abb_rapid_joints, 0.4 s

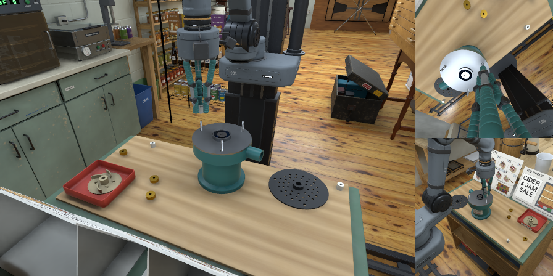R joints -5 9 11 117 -16 61 -21, 509 -8 1049, 0 0 -100, 0 -100 0, 16. Torso joints 806. Base. Camera 1078 254 1334, -78 -34 -52, -38 92 -2
MoveAbsJ [-4.9,9.3,10.8,117.0,-16.2,61.0,-20.9], vmax, fine, tool0;
g_MoveTo 16.0;
Set_torso [806.3];
Set_base [0.0,0.0,0.0];

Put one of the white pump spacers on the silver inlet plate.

MoveAbsJ [-5.4,10.2,14.2,120.9,-13.5,52.0,-18.7], vmax, fine, tool0;
g_MoveTo 10.5;
Set_base [0.1,-0.1,0.0];
